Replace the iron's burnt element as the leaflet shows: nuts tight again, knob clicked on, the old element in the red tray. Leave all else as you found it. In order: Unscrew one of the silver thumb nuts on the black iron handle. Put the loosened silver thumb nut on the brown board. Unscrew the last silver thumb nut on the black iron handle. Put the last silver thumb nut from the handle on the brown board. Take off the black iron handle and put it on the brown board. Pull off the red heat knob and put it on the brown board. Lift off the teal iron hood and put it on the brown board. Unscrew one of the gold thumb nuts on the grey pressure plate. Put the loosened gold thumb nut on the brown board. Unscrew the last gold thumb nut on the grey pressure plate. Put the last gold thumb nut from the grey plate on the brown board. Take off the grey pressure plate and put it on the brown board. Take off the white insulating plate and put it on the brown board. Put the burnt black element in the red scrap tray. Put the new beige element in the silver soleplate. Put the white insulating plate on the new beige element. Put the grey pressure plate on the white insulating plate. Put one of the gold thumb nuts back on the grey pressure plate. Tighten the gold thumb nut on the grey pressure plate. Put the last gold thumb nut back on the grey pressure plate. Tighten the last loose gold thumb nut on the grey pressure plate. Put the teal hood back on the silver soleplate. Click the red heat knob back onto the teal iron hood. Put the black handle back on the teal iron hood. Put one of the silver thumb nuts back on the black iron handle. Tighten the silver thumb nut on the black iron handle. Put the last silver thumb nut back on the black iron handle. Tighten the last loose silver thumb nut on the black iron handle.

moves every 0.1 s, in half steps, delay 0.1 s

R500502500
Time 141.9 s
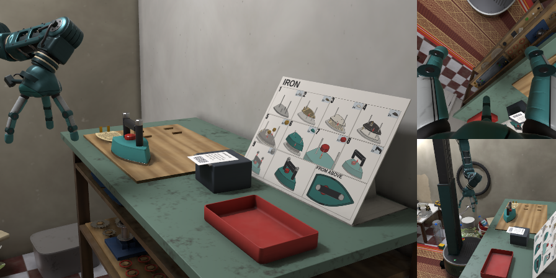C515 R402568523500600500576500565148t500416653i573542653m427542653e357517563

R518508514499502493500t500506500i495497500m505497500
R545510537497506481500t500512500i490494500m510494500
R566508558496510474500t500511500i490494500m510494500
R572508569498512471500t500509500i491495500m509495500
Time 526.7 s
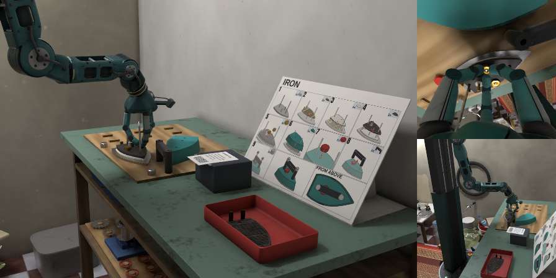C515 R451593593499600500445499416011t500486652i512507653m488507652e394526534

R501502498501424498500
R502504501500402500500m500500499
R502506501500386500500
R504506502500376500500
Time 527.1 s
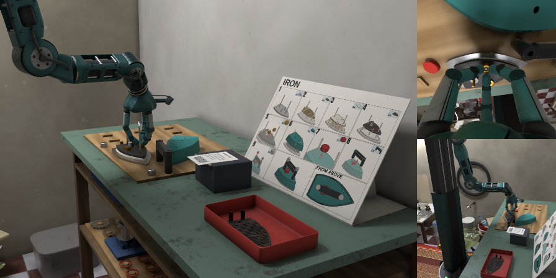C515 R450592593500600499487499401010t500486652i512507653m489507653e397525536

R504506502502374501500
R501512503502404501500
R500524500502442501500
R498524499500474500500
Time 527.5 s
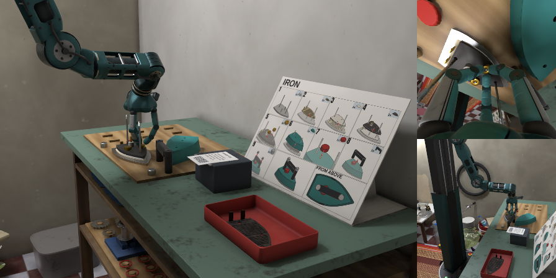C515 R451593594500600501563500423011t500486652i512507653m488507653e409521543

Ri501500500
R500522500
hold
R500522500497500501500
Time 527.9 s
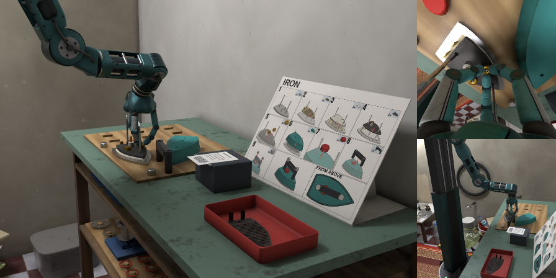C515 R451593594501600501572500431011t500486652i512507652m488507651e411520544

R500522500497502501500m499500502
R501522498498536499500t500500501
R501522498498586499500
R501522498500618500500
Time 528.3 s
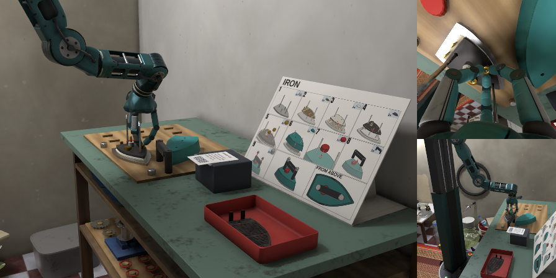C515 R451593594500600500566500425011t500486652i512507652m488507651e410520544

R500522500500626500500i501500501
R500522500500618500500m498501503
R500522500501606498500
R500520500501594498500t500501500
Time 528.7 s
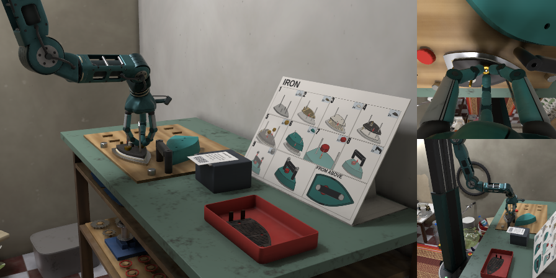C515 R451593594499600500481500402010t500486653i512507652m489506652e397525536

R500510500501568498500
R500500500501536498500
R502500501499484497500t500501499m497502502
R502502501499440497500
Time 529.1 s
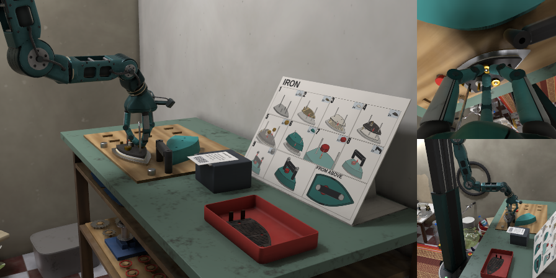C515 R450593593499600500445500417011t500487653i512507653m488507654e393526534

R500504500500412500500t500499500m500500499
R501506498500394500500m501499498
R504504502502380501500
R504506502502374501500
